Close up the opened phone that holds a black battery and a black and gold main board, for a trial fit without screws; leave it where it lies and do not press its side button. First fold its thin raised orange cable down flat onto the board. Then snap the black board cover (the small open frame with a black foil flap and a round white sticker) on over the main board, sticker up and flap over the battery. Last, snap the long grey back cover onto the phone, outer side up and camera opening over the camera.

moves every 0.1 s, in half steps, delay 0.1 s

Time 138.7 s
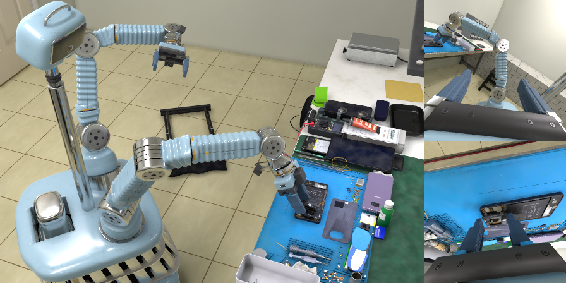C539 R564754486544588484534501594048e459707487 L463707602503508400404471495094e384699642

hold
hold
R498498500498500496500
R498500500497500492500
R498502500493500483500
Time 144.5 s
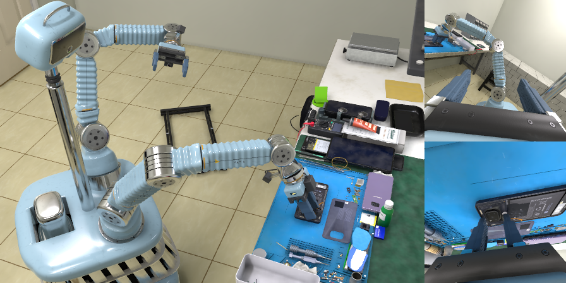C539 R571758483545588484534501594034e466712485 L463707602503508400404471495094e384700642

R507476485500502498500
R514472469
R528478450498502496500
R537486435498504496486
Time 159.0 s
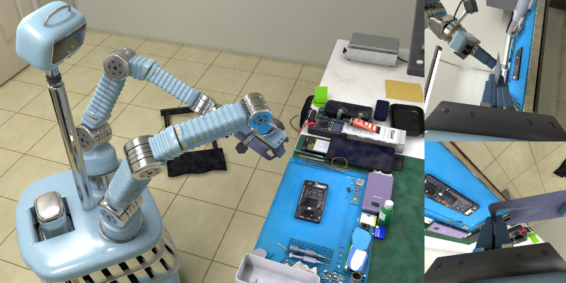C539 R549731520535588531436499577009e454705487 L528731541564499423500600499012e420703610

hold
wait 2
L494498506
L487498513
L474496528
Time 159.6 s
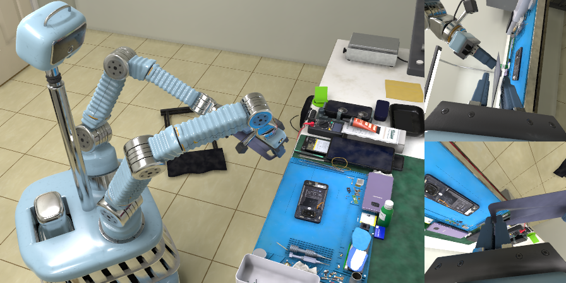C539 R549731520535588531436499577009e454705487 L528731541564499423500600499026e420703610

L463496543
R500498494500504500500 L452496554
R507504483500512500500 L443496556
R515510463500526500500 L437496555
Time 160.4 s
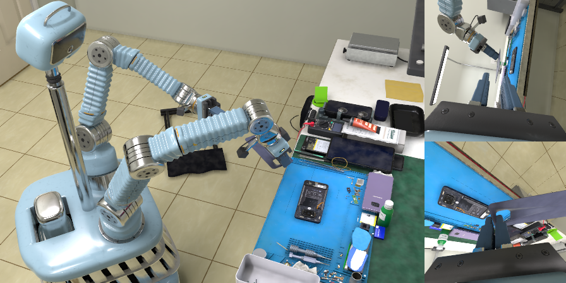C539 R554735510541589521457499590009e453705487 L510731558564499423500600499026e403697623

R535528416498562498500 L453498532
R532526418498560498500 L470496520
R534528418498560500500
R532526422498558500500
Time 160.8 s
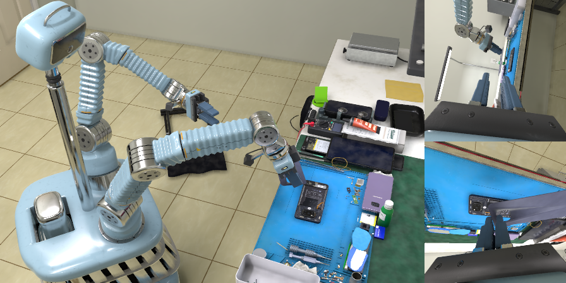C539 R561741494546589502496499600009e456707486 L501731565564499423500600499026e394696628

R527530432498552500500
R522530450498538498500
R516534469498522498500
R511530487
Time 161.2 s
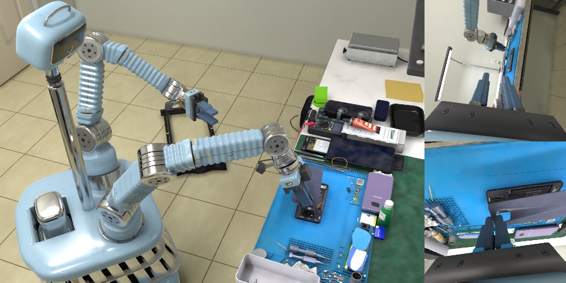C539 R567747481544589486529500596009e462710485 L501731565564499423500600499026e393696629

R506524494 L498498502
R502512500
R500504500
hold
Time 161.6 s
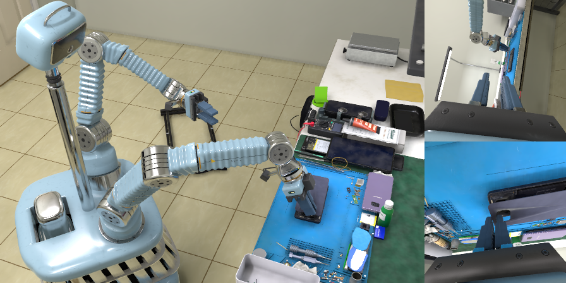C539 R569753479544588484533501594009e463711484 L501731565564499423500600499026e394696629

hold
R498498502
R498502502500502500500
R498506500
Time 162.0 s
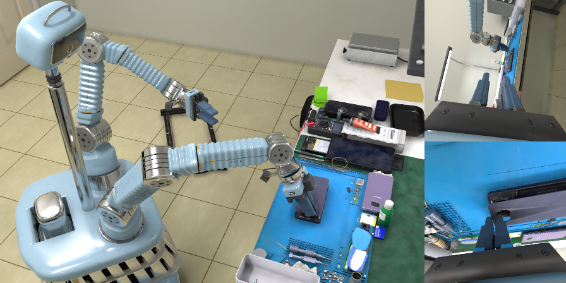C539 R569753479544588484533501594009e464711484 L501731565564499423500600499026e394696629

R498508500498502500500
R498510500
R496508500496500500500
R498506500498500500500
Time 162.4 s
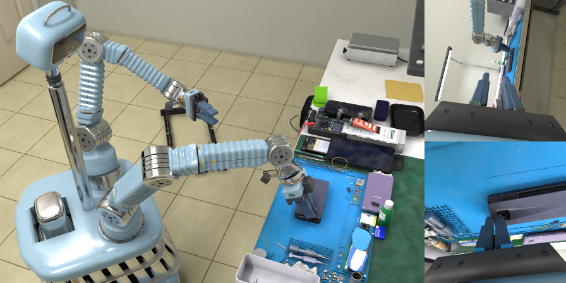C539 R569756479544588483534502594009e464711484 L501731565564499423500600499026e394696629

R498504500
hold
hold
hold
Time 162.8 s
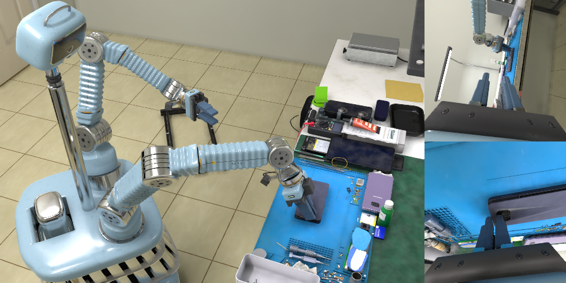C539 R569757479544588482534502594009e463711484 L501731565564499423500600499026e394696629

R498496502
hold
R498496502500500500507
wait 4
R498494500
R498490502
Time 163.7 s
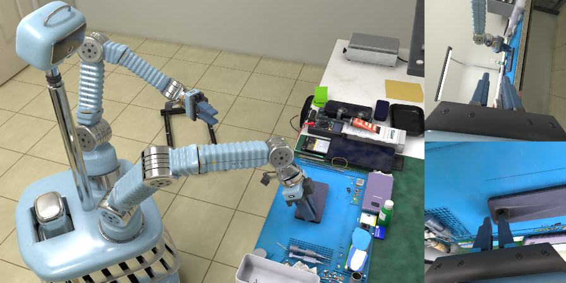C539 R569757479544588482534502594016e463711484 L501731565564499423500600499026e394696629

R501486508
R505484518
R513486535502500498500e520512502
R518488550
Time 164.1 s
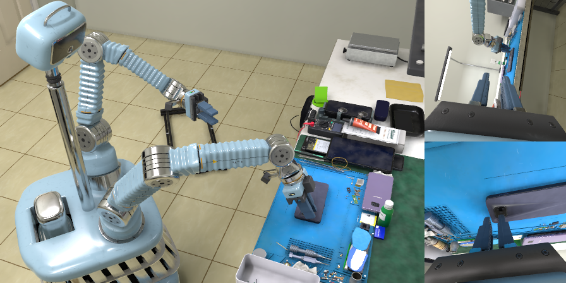C539 R569755480544588482534502594016e464712485 L501731565564499423500600499026e394696629

R520492554504500498500
R520494556
R518498550
R515500543
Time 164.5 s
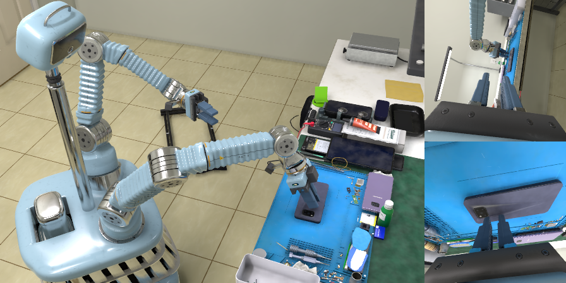C539 R573754490544588484534500594016e469714487 L501731565564499423500600499026e394696629

R509500533
R504498522
R501496510
R500496504
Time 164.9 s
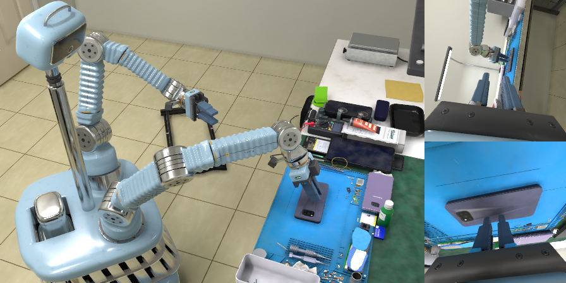C539 R576755496544588484534500594016e472716489 L501731565564499423500600499026e394696629

hold
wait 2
R498498502
R498502502
R496506500
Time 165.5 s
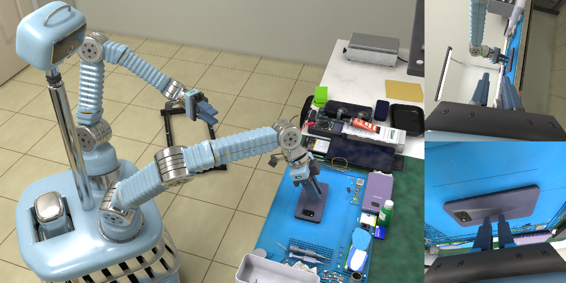C539 R576755497544588484534500594016e473716489 L501731565564499423500600499026e394696629

R496508500
R498508500
R500510500
R500510500
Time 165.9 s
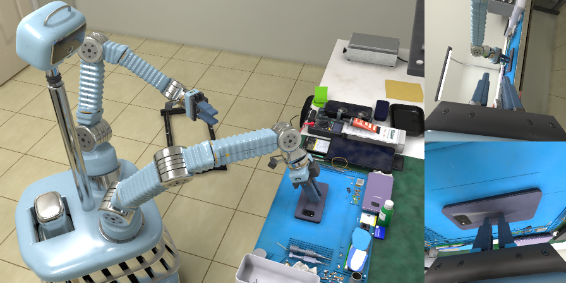C539 R576757497544588484534500594016e472716489 L501731565564499423500600499026e394696629

R500516500
R502520498
R502524498
R502528498
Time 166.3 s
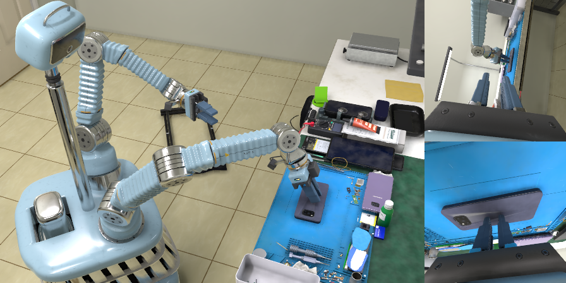C539 R576757497545588484534500594016e472715489 L501731565564499423500600499026e394696629

hold
R502528498
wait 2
R502530498
hold
R504532498
R504534498
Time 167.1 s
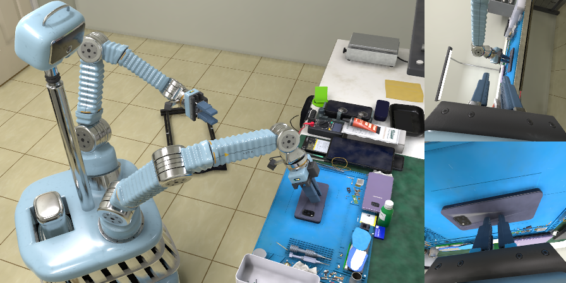C539 R576757497546587483534500594016e472715489 L501731566564499423500600499026e394696629

hold
hold
hold
R504536498
R504538498
R504540498
R504542498504500504500
hold
R506544498
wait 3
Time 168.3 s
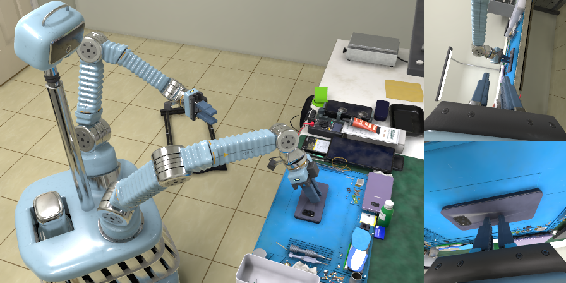C539 R576757497547587484534500594016e472715489 L500731566564499423500600499026e394696629

R504540498
R504534498
R502524498
R500512498502500504500
R498502498
R496496494
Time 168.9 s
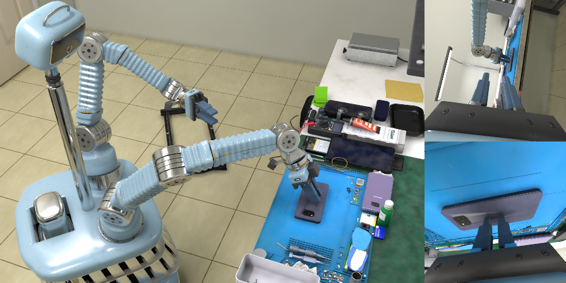C539 R576757497546588484534500594016e472715489 L501731566564499423500600499026e394697629

R493492485500500502500
R490490477
R488490479
R489494483
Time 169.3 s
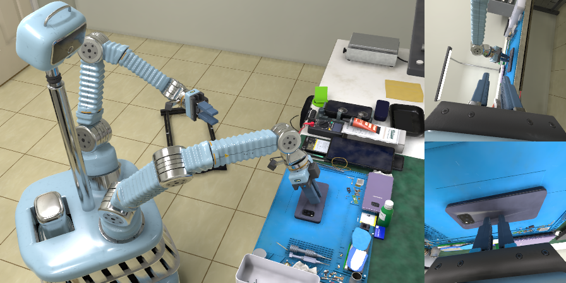C539 R575757494544588484534500594016e471715488 L501731565564499423500600499026e394697629

hold
R496498496
hold
hold
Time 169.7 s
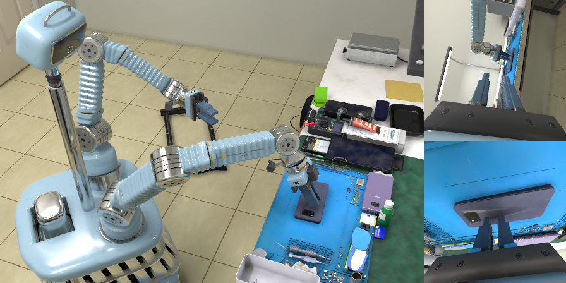C539 R574756492544588484534500594016e470714487 L501731565564499423500600499026e393696629

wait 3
R498500502
hold
R500502500500498500500
R500500500
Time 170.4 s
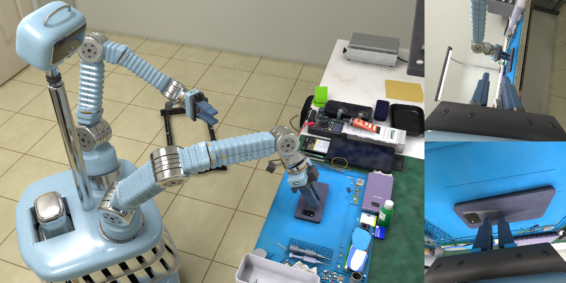C539 R574757492544588484534500594016e470714487 L501731565564499423500600499026e393696629

R498500502500498500500
hold
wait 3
R500498502500498500500
hold
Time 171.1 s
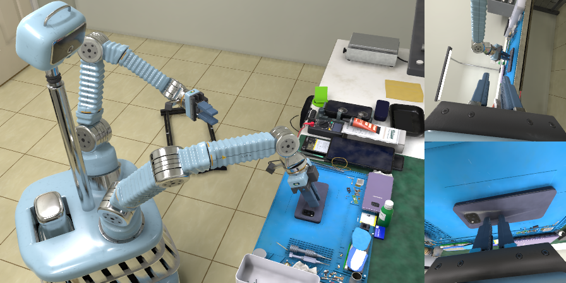C539 R574757492544588484533500594016e470714487 L501731565564499423500600499026e394696629

hold
R500498500
hold
hold
hold
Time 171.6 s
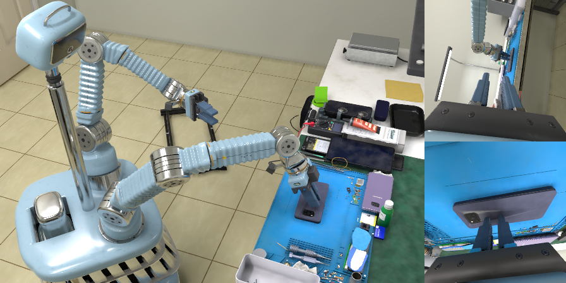C539 R575757492544588485532500595016e470715487 L501731565564499423500600499026e394696629

R500500502
R500502500
R500508500
R502512500
R502518500
R504522500
R504526500
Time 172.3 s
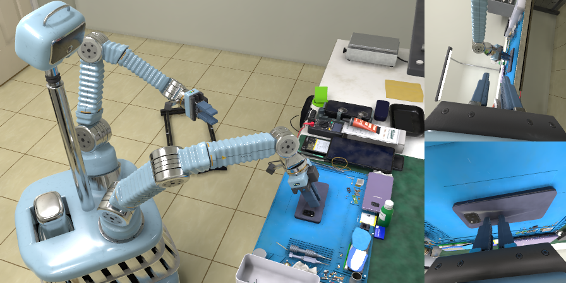C539 R575758492545588485532500595016e470714487 L501731565564499423500600499026e394696629

R506530500498498502500
R506532498
R506534498
hold
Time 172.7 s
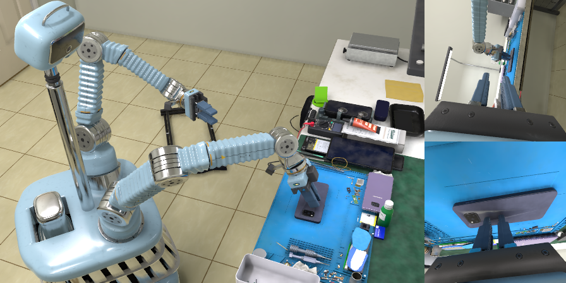C539 R574758492546587484531501595016e470714487 L500731566564499423500600499026e394696629

hold
L502498498
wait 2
R504528498
R504522500
R500508500
R496494500502502502500
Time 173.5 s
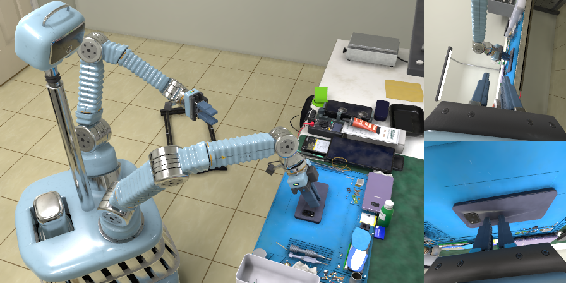C539 R574758492546588484531501595016e470714487 L501731565564499423500600499026e394697629

R486474501
R472454504500504498500
R451436508
R435434511500502496540
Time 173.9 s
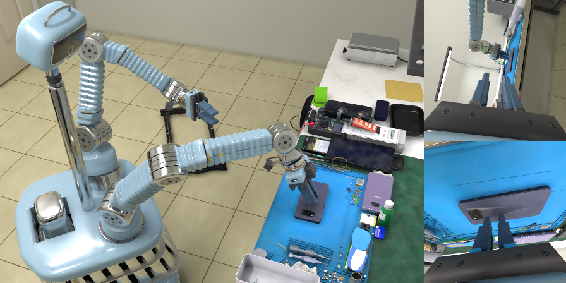C539 R571753492545588484533501594016e468713488 L501731565564499423500600499026e394697629

R427432512500500496540
R427434512498500496540
R439446511498500498540
R455462507500500500528
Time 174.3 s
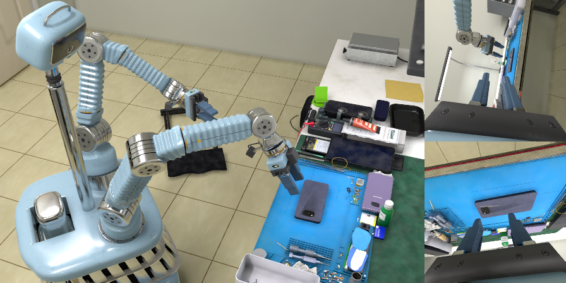C539 R558741495548586483533500594059e455705489 L501731565564499423500600499026e394696629

R476480504
hold
hold
hold
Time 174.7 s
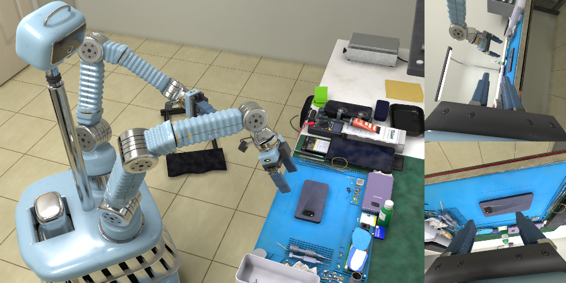C539 R554738495547587483533500594080e449702491 L501731565564499423500600499026e394696629

hold
R498496500
hold
hold
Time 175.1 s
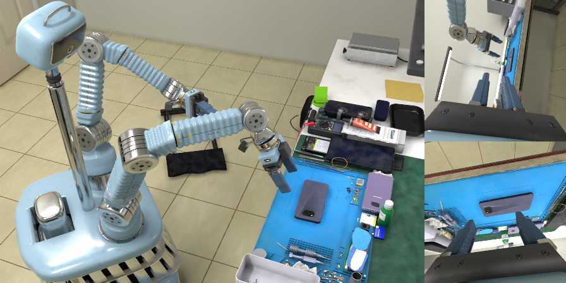C539 R554738495547587484533500594080e449702491 L501731565564499423500600499026e394696629

hold
hold
hold
hold
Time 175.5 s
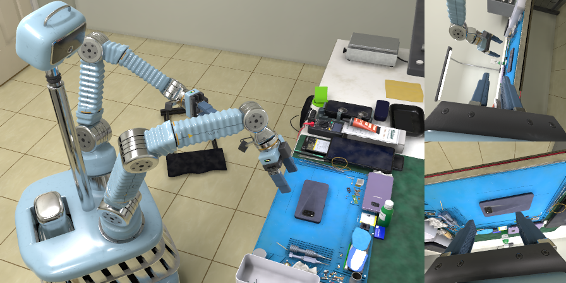C539 R554738495547587484533500594080e449702491 L501731565564499423500600499026e394696629

done
